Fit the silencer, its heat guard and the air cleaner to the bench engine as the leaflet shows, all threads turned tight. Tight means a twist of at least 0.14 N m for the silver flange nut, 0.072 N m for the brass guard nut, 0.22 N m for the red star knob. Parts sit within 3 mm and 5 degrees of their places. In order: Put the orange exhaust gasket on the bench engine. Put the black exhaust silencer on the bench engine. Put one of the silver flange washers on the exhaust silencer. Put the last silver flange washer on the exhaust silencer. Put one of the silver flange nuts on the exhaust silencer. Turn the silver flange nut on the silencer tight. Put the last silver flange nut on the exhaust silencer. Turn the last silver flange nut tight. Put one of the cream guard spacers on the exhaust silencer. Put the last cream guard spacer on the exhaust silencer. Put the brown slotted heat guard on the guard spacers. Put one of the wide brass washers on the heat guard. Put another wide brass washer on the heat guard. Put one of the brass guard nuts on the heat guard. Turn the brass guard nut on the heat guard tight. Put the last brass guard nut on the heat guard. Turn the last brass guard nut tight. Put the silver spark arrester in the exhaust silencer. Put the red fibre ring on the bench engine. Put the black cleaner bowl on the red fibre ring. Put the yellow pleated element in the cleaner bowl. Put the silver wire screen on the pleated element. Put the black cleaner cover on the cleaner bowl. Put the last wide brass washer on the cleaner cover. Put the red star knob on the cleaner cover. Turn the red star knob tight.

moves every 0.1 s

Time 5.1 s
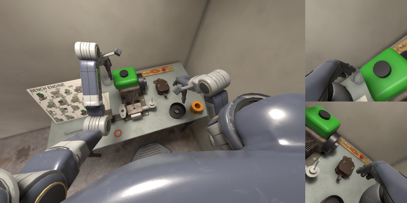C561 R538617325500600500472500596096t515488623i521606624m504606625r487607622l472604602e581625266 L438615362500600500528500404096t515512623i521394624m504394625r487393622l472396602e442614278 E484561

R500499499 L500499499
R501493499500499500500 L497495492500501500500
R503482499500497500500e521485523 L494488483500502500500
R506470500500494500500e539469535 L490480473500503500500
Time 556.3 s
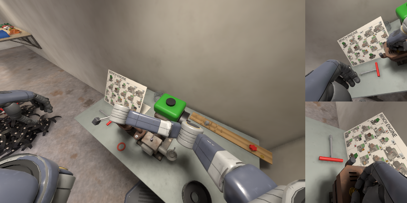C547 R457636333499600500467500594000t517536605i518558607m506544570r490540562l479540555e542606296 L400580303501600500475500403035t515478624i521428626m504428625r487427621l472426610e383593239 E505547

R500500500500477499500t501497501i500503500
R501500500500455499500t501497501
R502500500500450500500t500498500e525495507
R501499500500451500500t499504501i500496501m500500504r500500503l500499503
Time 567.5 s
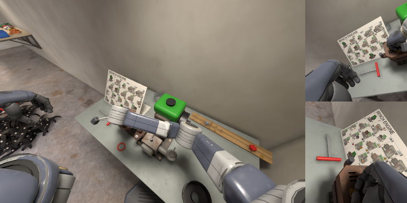C547 R457637333500600500474500596000t517535605i518557608m507543569r490540562l479539555e541606296 L400580303501600500475500403035t515478624i521428626m504428625r487427621l472426610e384593239 E505547

R501499499501505499500t500496500i500503500
hold
R501500499t500499500i499503500m500500502r500500502l500500502
Rt500500501m500500503
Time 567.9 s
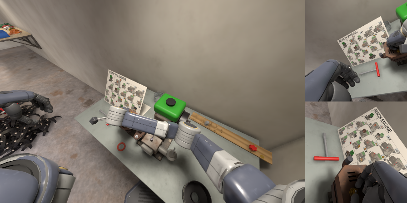C547 R457637333500600500476500597005t517532605i518561607m507543571r490540563l479539556e539605296 L400580303501600500475500403035t515478624i521428626m504428625r487427621l472426610e383593239 E505547

R501500498500499500500m499500503r500500502l500500503e501497503
R501500499499483500500i500501501r500500502
R501499500499461500500m500500502
R501499499500451500500m500500501r500500502l500500501
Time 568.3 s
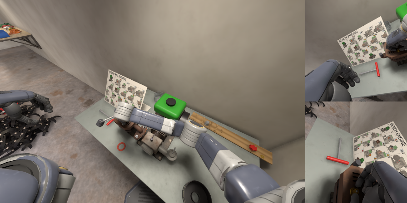C547 R457637333501600499441501581006t517532606i518563608m506543574r490540565l479539559e546605297 L400580303501600500475500403035t515478624i521428626m504428625r487427621l472426610e384593239 E505547

R501499499500451501500e524495506
R500499499500452501500t500505500i500495500
R499499500500453501500
R499499500500455501500i500494500e496485509
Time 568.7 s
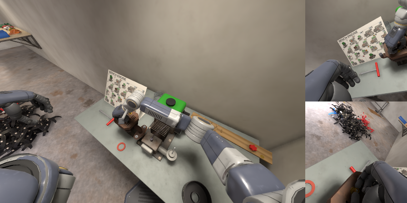C547 R456637333501600500402501522001t517535607i518559608m506543574r490540566l479539559e552602300 L400580303501600500475500403035t515478624i521428626m504428625r487427621l472426610e383593239 E505547

R499498499500465501500t500497500i500499499
R500498499500480501500t501500498i501498498r500500499
R501499499500504501500t501504497i501495497m500500497r500500497l501500498
R501499498500527500500t501507496i501493496
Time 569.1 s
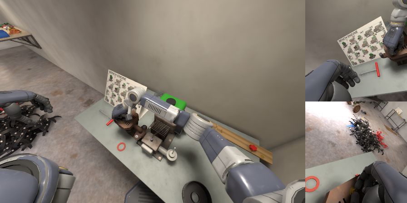C547 R456637333500600500400500509000t518535605i519556607m506543572r490540564l479539558e551599302 L400580303501600500475500403035t515478624i521428626m504428625r487427621l472426610e384593239 E505547

R502499498500539500500m500500497r500500497l501500497
R502499498500544500500t500507497i501493497m500500497r500500497l501500497
R502499498500547500500m500500497
R502499498500548500500m500500497r500500497l500500498
